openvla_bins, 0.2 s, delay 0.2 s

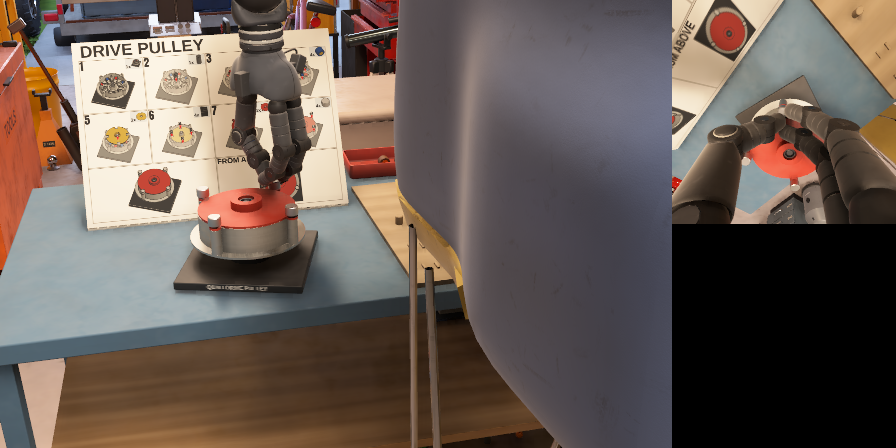R -95 -77 1164, 3 91 42, 77 25 -59, 0, tips 0 -9 175, 15 10 178, -15 4 176. Camera 534, -2 -91 -42

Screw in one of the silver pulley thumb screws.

127 127 130 130 199 161 0 128 128 128 128 128 128 128 128 128
